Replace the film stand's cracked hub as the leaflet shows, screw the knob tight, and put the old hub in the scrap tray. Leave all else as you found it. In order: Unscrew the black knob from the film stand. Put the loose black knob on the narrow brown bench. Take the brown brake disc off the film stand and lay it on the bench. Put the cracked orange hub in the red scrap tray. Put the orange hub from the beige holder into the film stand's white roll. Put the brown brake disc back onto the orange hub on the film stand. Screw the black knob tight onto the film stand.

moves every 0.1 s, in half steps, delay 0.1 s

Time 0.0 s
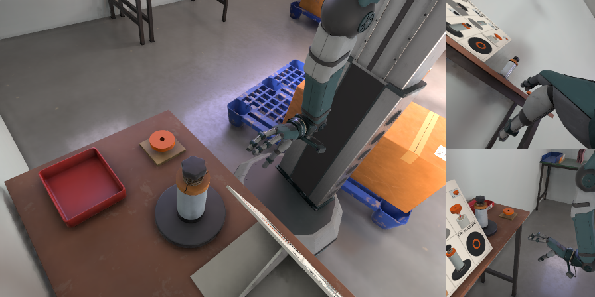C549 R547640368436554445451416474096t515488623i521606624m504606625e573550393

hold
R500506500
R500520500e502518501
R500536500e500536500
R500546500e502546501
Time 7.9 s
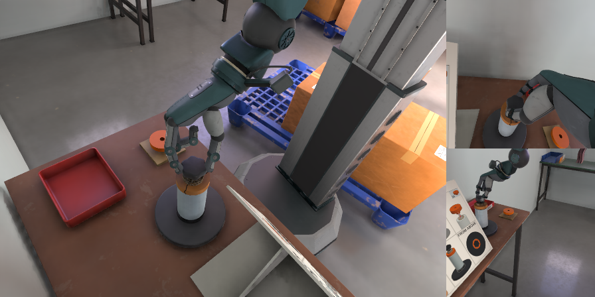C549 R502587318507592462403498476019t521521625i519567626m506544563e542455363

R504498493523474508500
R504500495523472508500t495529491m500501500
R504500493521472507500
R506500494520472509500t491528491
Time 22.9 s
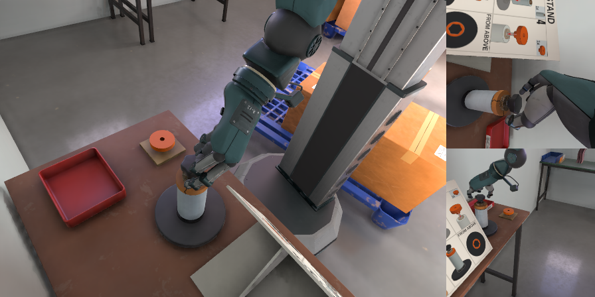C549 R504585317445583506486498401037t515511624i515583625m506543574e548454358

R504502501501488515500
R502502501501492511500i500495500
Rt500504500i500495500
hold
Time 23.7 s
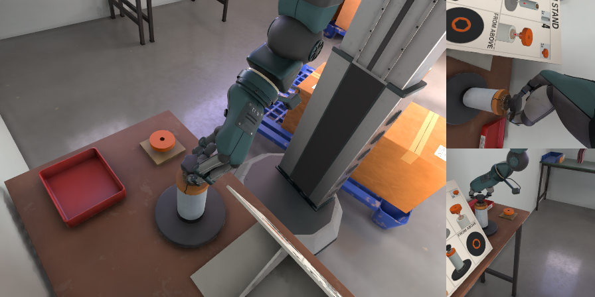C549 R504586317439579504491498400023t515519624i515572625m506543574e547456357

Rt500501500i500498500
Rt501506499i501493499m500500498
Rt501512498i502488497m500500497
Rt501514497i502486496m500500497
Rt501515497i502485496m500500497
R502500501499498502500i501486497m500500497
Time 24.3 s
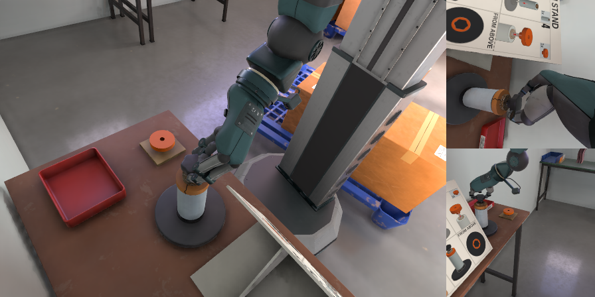C549 R504586317439579504491498400020t515521624i516570625m507543571e547456357

R502498501501496504500m500500497
R502498501502496507500m500500497
R500496500
R499494502499498502500m500500497
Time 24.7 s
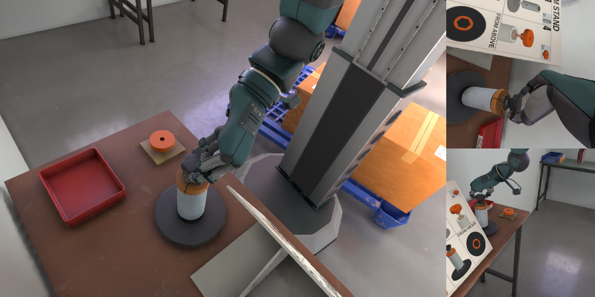C549 R504585317436577503494499400020t515521624i515570625m507543567e548456357

R499494502
hold
R500500500500500500500m500501498
hold
R500498500
R500488500
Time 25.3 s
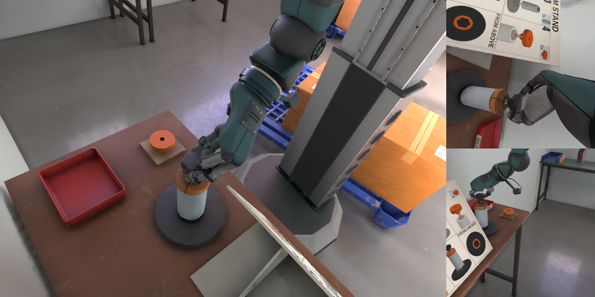C549 R504585317436576502494498400021t515521624i515570625m507544564e548455357

R495478503500502500500
R470484520500508500500
R442502540500514500500
R425524548500518500500
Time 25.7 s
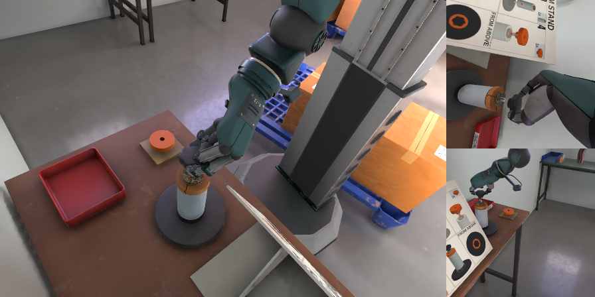C549 R500582320436576505491498400021t515521624i515570625m507544563e545454361

R421544552501520498500
R429564548501518498500
R440580541500514500500
R456594531500510500500
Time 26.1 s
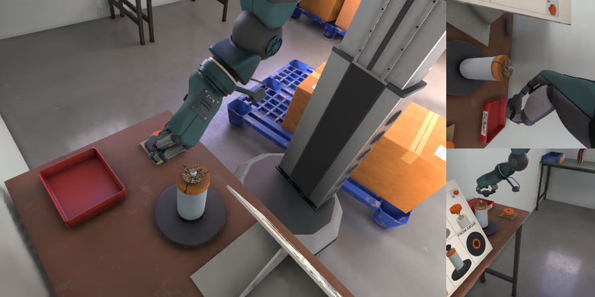C549 R484593330438577513478499403021t515521624i515570625m507544563e536466365

R470602521500508500500
R483600513
R494590506498502499500
R499568502
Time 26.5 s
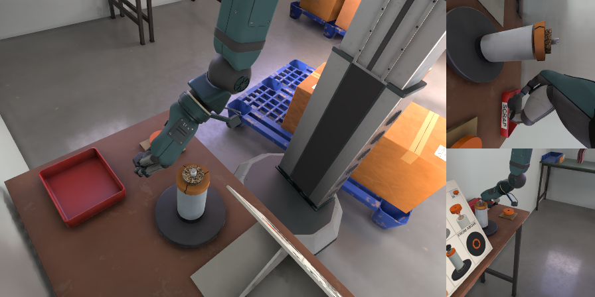C549 R478614335439577516473499404021t515521624i515570625m507544563e532487366

R500544500500500500500
R501526498
R503516499
R503510499
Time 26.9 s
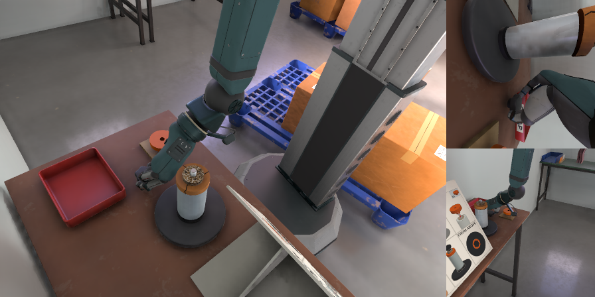C549 R478622335439578516472499404021t515521624i515570625m507544563e532494366

hold
R500502500
hold
hold
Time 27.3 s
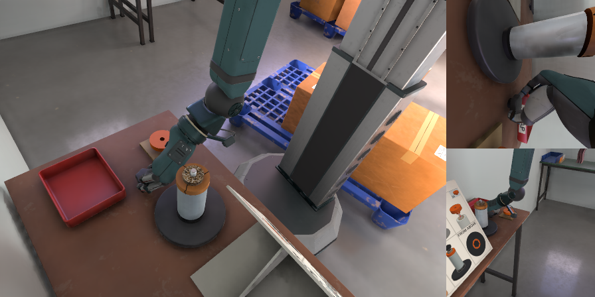C549 R478624335439578516473498404021t515521624i515570625m507544563e532495366

R500500500t500511498i501489498m500501499
R500498500t500504499i500496499m500501500
Rt500499500i500501500m500499500
R500494500t500497500i500503500m500499501
R500482500t500495500i500505500
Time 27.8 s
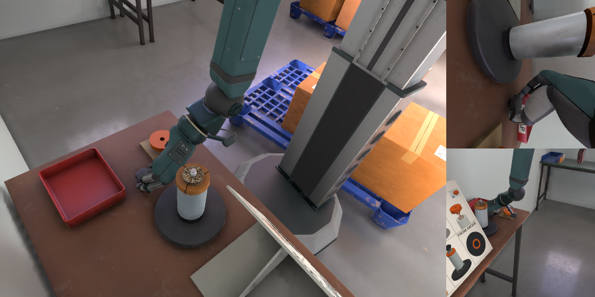C549 R478623335439578516473499404023t515520624i515571625m507544563e532494366

R500466500t500490500i500511500m500499505
R504444501501498503500t500494500i500508500m500500506
R508422501502496507500i501505500m500500506
R518408498501492509500m500500506
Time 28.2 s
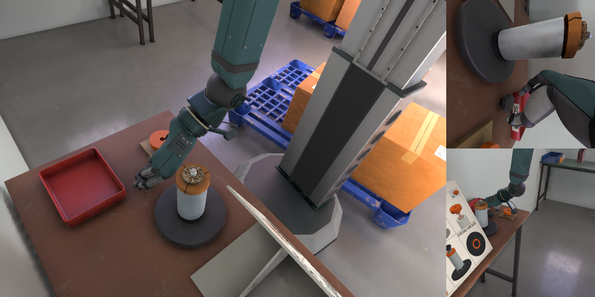C549 R479614335438577516474498404035t515512624i515581625m507543568e532483366

R530402491501490509500
R545408479502486507500
R557418469504482508500m500500501
R565430457501480509500
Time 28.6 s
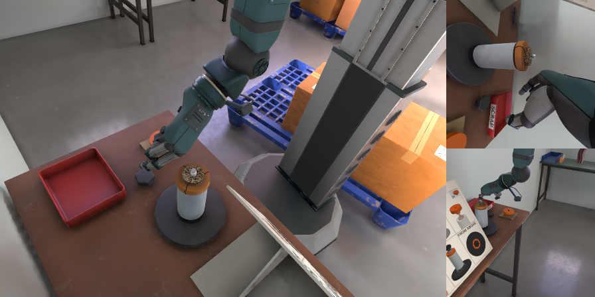C549 R486594331432572511482498402035t515512624i515581625m507543573e538464363

R570442450501478509500
R569464445501478509500
R562482449499480508500
R538502468499488504500m500500501
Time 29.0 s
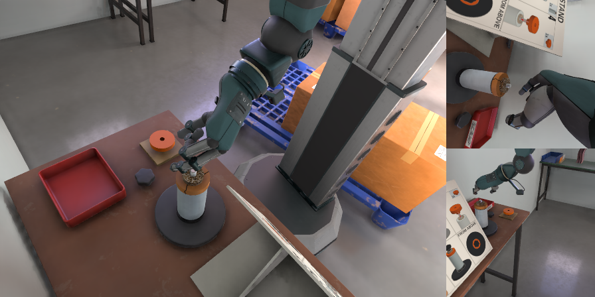C549 R501583320426568500498498400035t515512624i515581625m507543574e546457357

R515516488
R503518497500498500500
R501512498
hold
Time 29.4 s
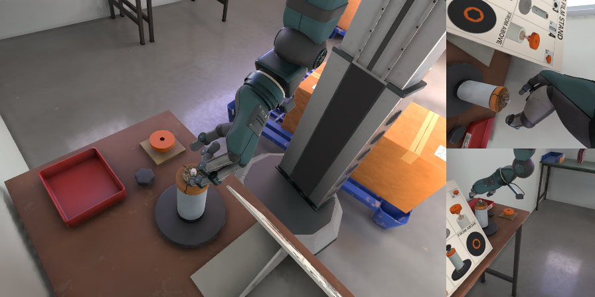C549 R504586318426567497502498400035t515512624i515581625m507543574e547460355

hold
hold
R500506500t501505500i500495500
R500514500
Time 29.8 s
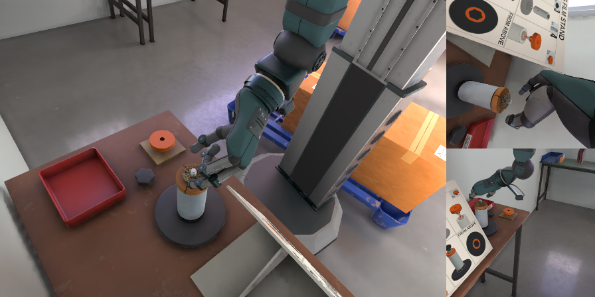C549 R504586317426567497502498400034t515513624i515580625m507543574e547461355

R500520500t500505500i499495500
R500522500t500504500i500495500
R498520499t500504500i500495500
R500518500i500495500
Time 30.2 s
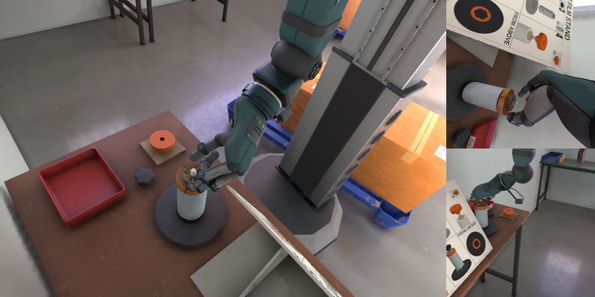C549 R504591317426567497502498400025t515519624i515574625m507543574e546465354

R500512500t500504500i500495500
R500506500i500495500
Rt500504500i500495500
Rt500499500i500494500
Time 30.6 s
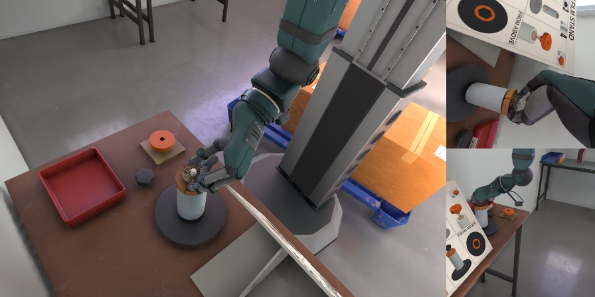C549 R504592317426567497502498400020t515521624i515569626m507543574e546467354

Rt501500500i500498500
Rt501505500i501495499m500500499
Rt501510499i502492498m500500497
Rt501512498i502489497
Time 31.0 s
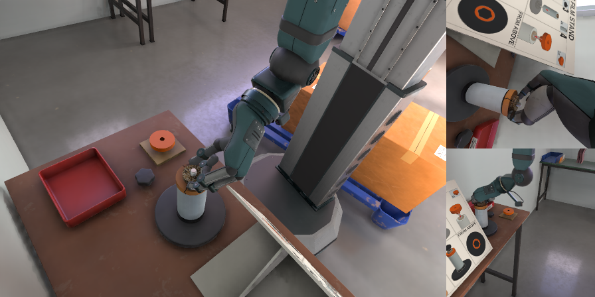C549 R504592317426567497502498400019t515521625i515567626m507543573e546467354

Rm500500497
Rt501513497i501489497m500500497
R500498500t501512498m500500497
R500478500m500500497
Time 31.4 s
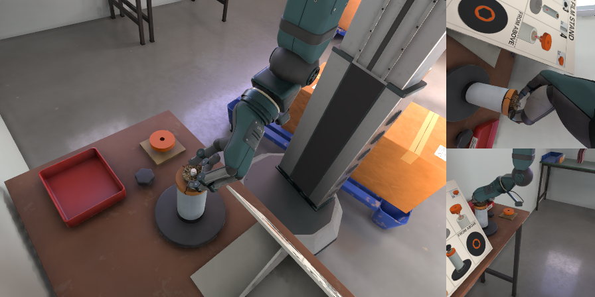C549 R504592317426567497502498400018t514522624i515567625m507543569e546466354

R500458506500500500500t501509498i501492498m500500497
R498462537500506500500t501508499i501493499m500500497
R493486571501512498500t501505499i501495499m500500497
R494514593501516498500i501494499m500501499
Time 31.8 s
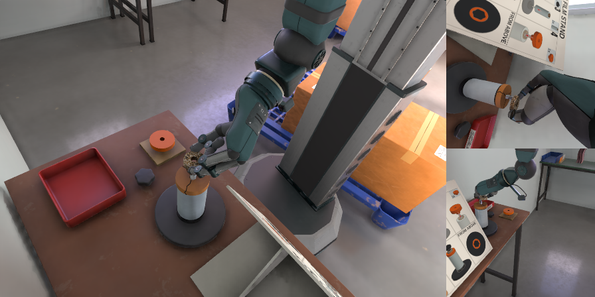C549 R504586325426567501498498400018t515522624i515567626m507543566e545460358

R498536599500518500500t501506499i501493499
R505558592500516500500t500506499i501494499m500501501
R507576580500514500500
R509592562501510498500t500505499i501495499m500500502
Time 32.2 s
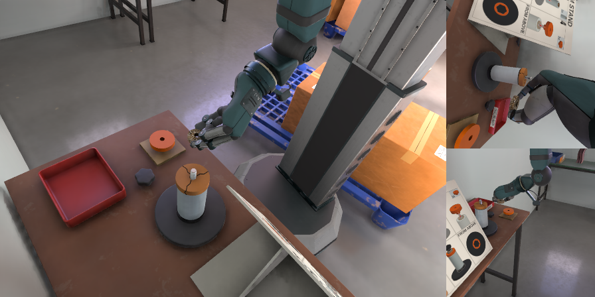C549 R505597344427568509487498401019t515522624i515567626m507544566e536471362

R509602543501508498500
R506600525t501506499
R506592513500502500500t501507499i501493498
R503568505t501508499i501492498m500500499
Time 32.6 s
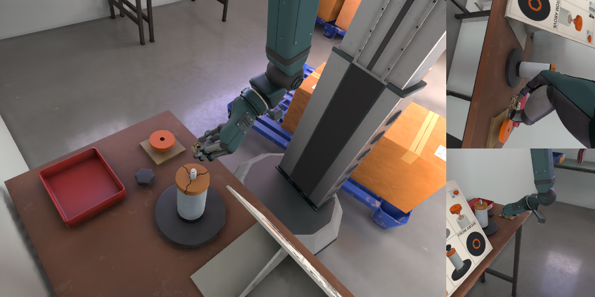C549 R506618350428568511483498401019t515522624i515567626m507544567e533493364

R501544503t501509499m500500498
R500526500t501510498i501491498m500500497
R501516498t500507499i500494499
R503510499t500505499i500495499m499500500
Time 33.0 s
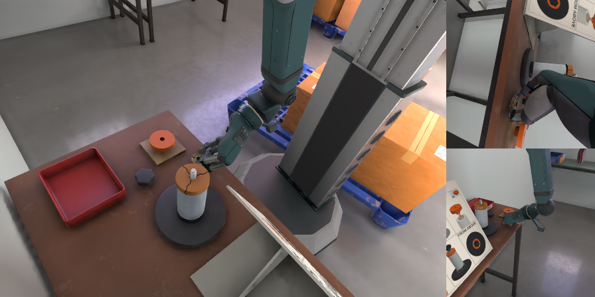C549 R506626351428568512483498402018t515522624i515567626m507544565e534500364

Rm499500502
R500502500t502506499i501494498
Rt503505499i501495499m500500501
Rt503506499i501494499
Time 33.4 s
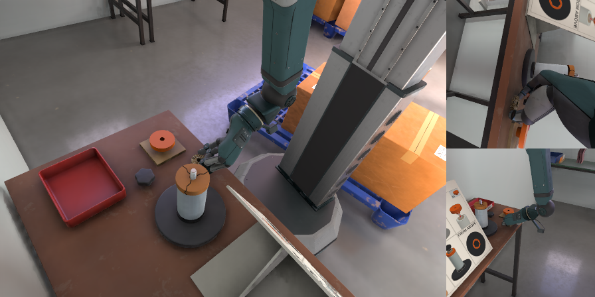C549 R506626351428568512483498402018t514522624i515568625m506544566e534500364

Rt503507499i501492499
Rt502505499i501494499
Rt500502500i500498500
R500500500t500499500i500501500
R500498500t500497500i500504500
R498494499t500495500i500506500
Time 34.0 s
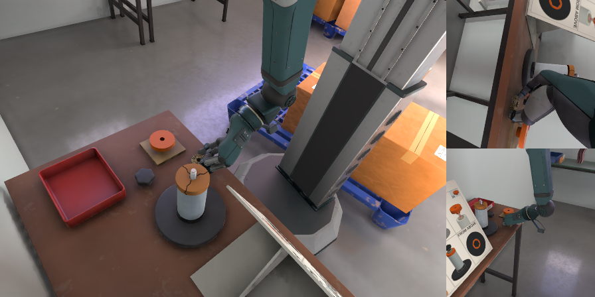C549 R506626351428568512483498402020t514521624i515569626m506544566e534500364

R498482499t501484500i500518499m500499503
R500468500t501481500i500522499m500500505
R501444498499502497500m500500506
R499420496499502496500i500508500m500500505
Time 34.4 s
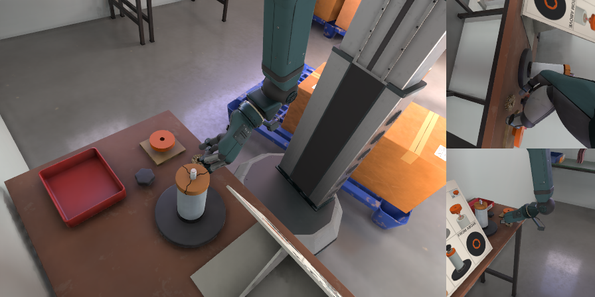C549 R506621351428569512483498402046t514505625i515588625m506544570e533493364

R499404491499500496500
R498396482499498496500
R495396471499498496500
R494400460499496496500
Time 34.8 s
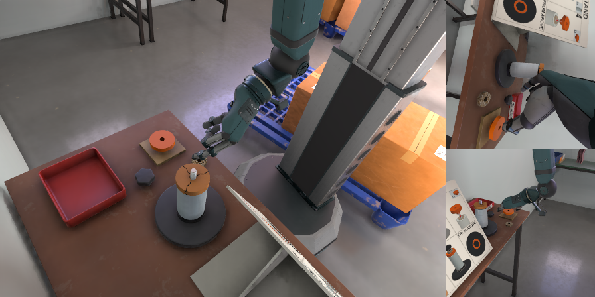C549 R506600347431571511483498402053t515500624i515593625m506543574e536470363

R495410446499492496500
R494422430499490496500
R493446415499488496500
R494472405499488496500
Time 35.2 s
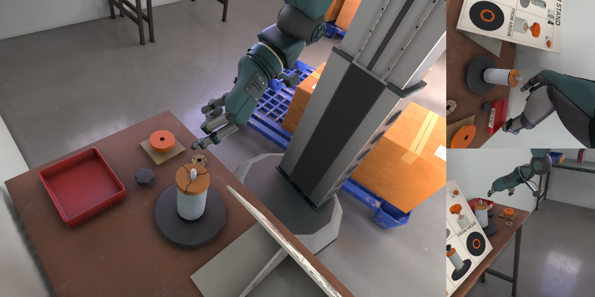C549 R505582334432573507489498401053t515500624i515593625m506543574e545452362

R493510413499490496500
R496538431499492496500
R500542462
R503530486
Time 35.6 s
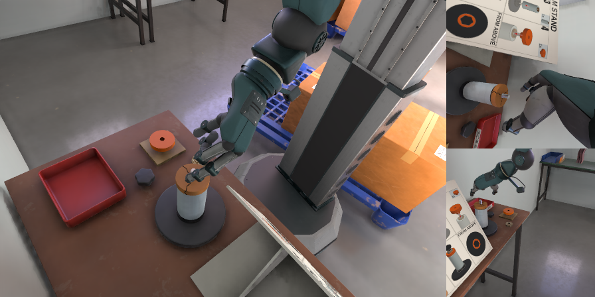C549 R503585318434575502495499400053t515500624i515593625m506543574e547457357

R503518497
R503510499
hold
hold
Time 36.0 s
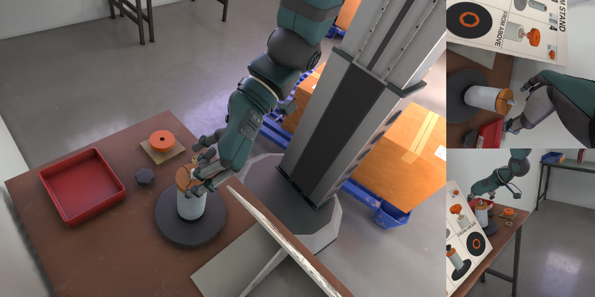C549 R504589318434575502495498400053t515500624i515593625m506543574e547460356

hold
R500516500t500506500i500495500
R498532499
R498532499t500506500i500495500
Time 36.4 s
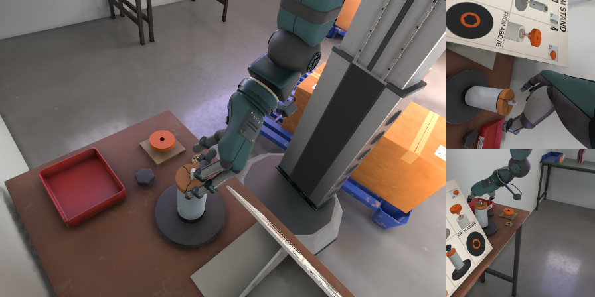C549 R504591317434575502495498400049t515503624i515590625m506543574e546463355

R500520500t500505500i500495500
R502510501t500505500i500495500
R500504500t500505500i500495500
R500502500t500504500i500495500
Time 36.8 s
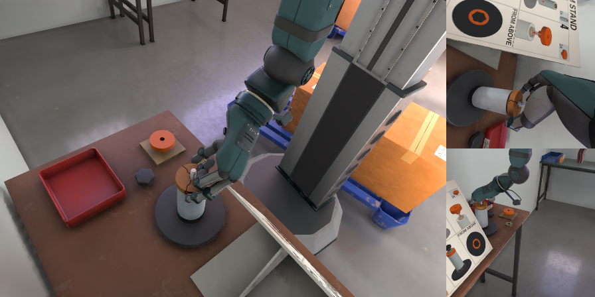C549 R504595317434575502495498400039t515509624i515584625m506543574e545466354

Rt500504500i500495500
Rt500503500i500495500
Rt501502500i501497500
Rt501509499i501490499m500500498
Rt502517498i502483497m500500497
Rt501520498i501481497m500500497
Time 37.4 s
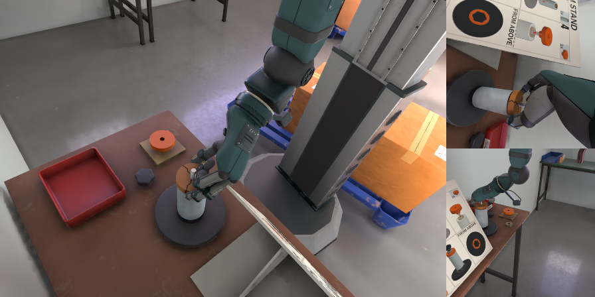C549 R504595317434575502495498400033t515513624i515579625m506543573e545466354

Rt501521497i502479496m500500497
R500498500m500500497
R500480500m500500497
R500460500m500500497
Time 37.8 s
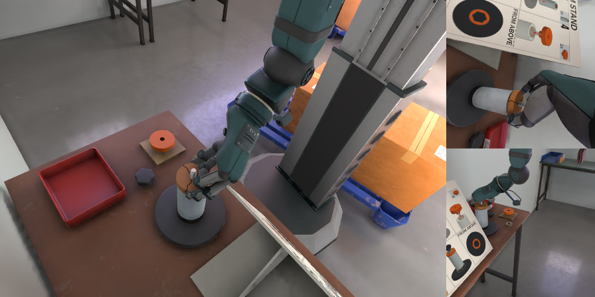C549 R504595317434575502495498400032t515513624i515579625m506543569e546465355

R500444500
R496442501m500500497
R465466505500506500500
R431500511500512500500
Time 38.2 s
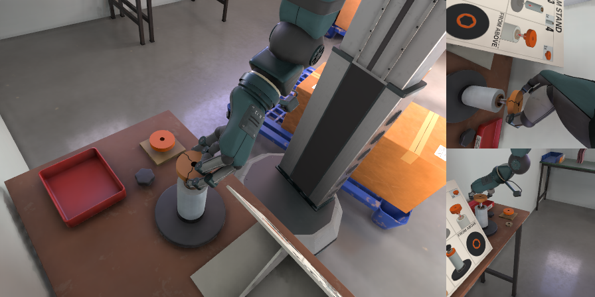C549 R503584317434575502495498400032t515513624i515579625m506544565e547455358

R411528512500514500500m500501498
R404544514499514502500
R404550516501514503500
R404554516501512503500
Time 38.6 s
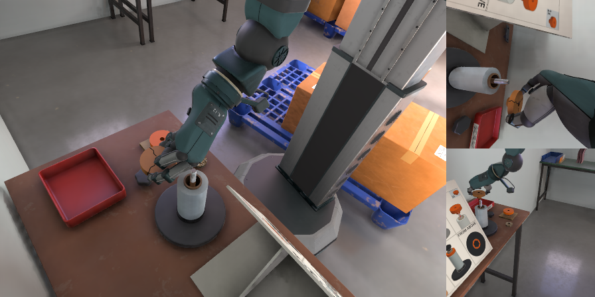C549 R484590320434575509485498401033t515513624i516579625m506544563e538466362

R404556516499512502500
R406558515499512502500
R409560514499510502500
R413564515501510503500
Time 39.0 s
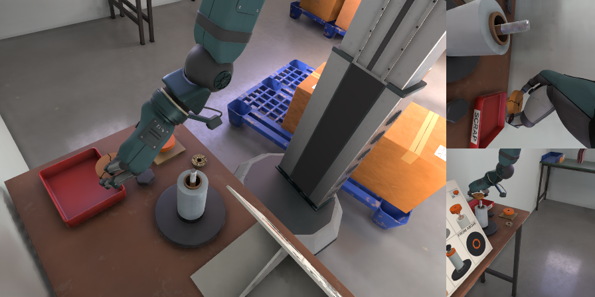C549 R464602324435574515476498403033t515513624i516579625m506545563e532483366

R426566513499508502500
R442566508499506502500
R467554504
R489540501
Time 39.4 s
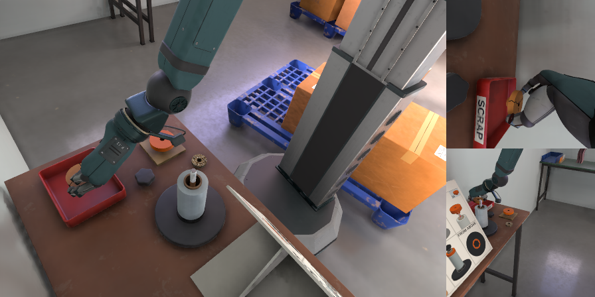C549 R449616326435574519471498404033t515513624i516579625m506545563e530503371

R501526498
R503518499
R503510499
R502506501
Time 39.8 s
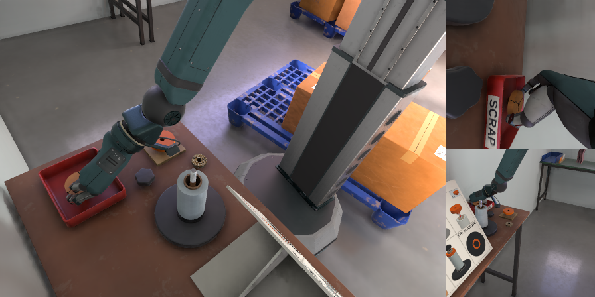C549 R448622326435574519471498404033t515513624i516579625m506545563e531508371

hold
hold
Rt501516498i501485498
R500498500t500505500i500495500
Rt500499500i500501500
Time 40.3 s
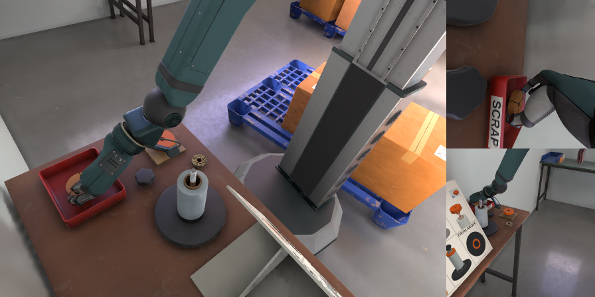C549 R449622326435574519471498404033t515513624i515579625m506545563e531508371

R500494500t500497500i500503500
R500482500t500495500i500505500
R503470503t500487500i500514500m500499505
R519462519501502498500t500489500i500512500m500500506
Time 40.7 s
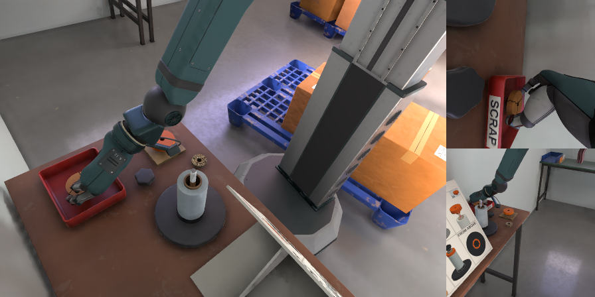C549 R449619326435574519471498404040t515509624i515584625m506544563e530504371

R540460539499504497500t501493500i500507500m500500506
R557464555499504497500t501499500m500500506
R569472565499506496500m500499505
R571478570499506496500
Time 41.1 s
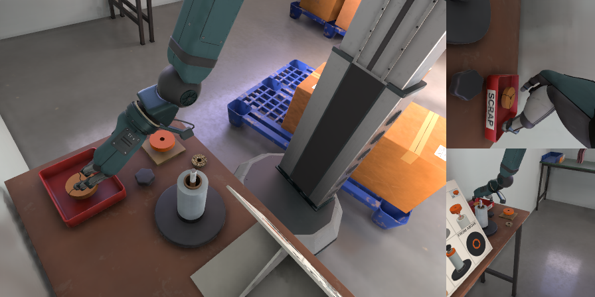C549 R459611335436575520468498405053t515500625i515594626m506544572e528487371

R573484573499506496500m500500502
R573488573499508496500
R573494573499508496500
R564508566499506497500
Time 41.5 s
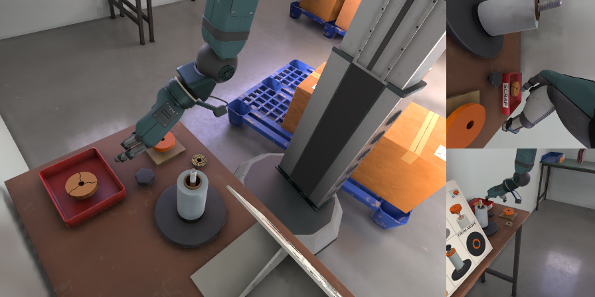C549 R475608349440577522464498407053t515500625i515593626m506543574e527478374

R551522555501506498500
R531528534501504498500
R510526514
R501520504
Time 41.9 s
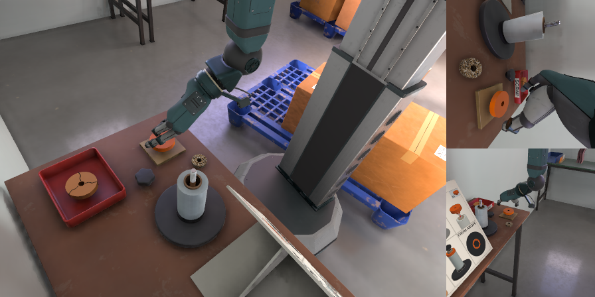C549 R484612358441577523461498408053t515500625i515593626m506543574e526482375

R497510501
hold
hold
hold
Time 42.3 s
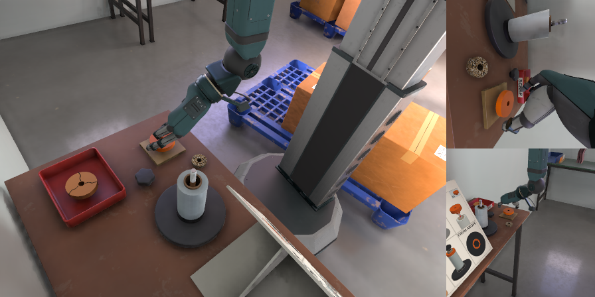C549 R484614359441577524460498408053t515500625i515593626m506543574e526483375

R499508502t500504500i500496500
R499514504
R499520504t500504500i500496500
R499520502t500504500i500496500
R502520501t500504500i500496500
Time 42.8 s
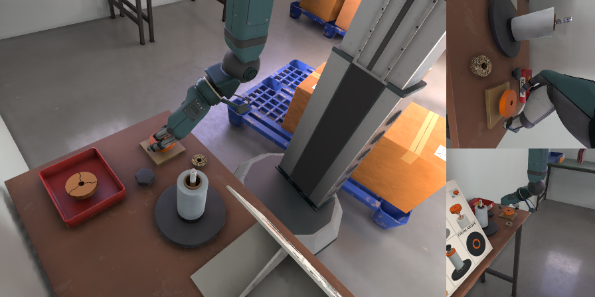C549 R483617359441577524460498408047t515504625i515589626m506543574e526487376

R500518500t500504500i500496500
R500512500t500504500i500496500
R500506500i500496500
Rt500503500i500496500
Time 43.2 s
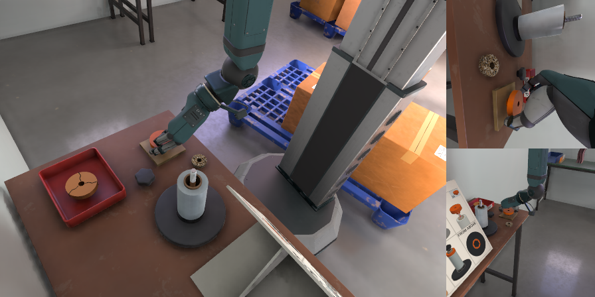C549 R484620359441577524460498408039t515509625i515584626m506543574e526489376

Rt500503500i500496500
Rt500503500i500496500
Rt500499500i500500499
Rt500506499i500493499m500500499
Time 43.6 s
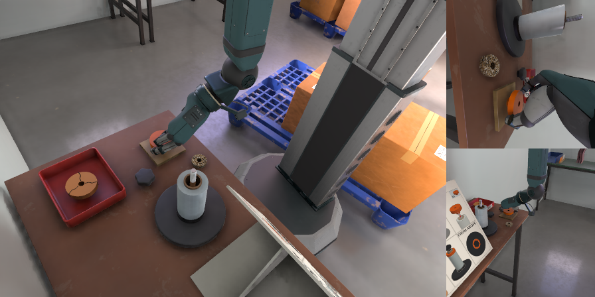C549 R484621359441577524460498408036t515511625i515581625m506543574e526490376

Rt500514498i501486498m500500497
Rt501520497i502481497
Rm500500497
Rt501521497i502479497m500500497
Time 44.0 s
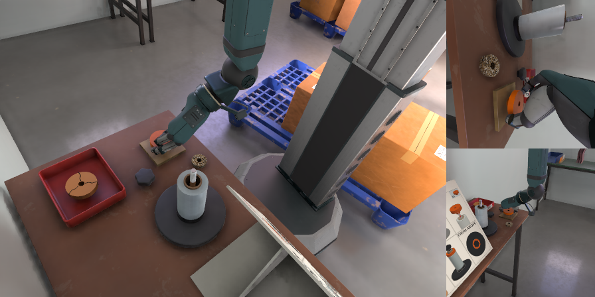C549 R484621359441577524460498408033t515513624i516579625m506544571e526490376

R500490500m500500497
R500478500m500500497
R499464502m500500497
R501454498
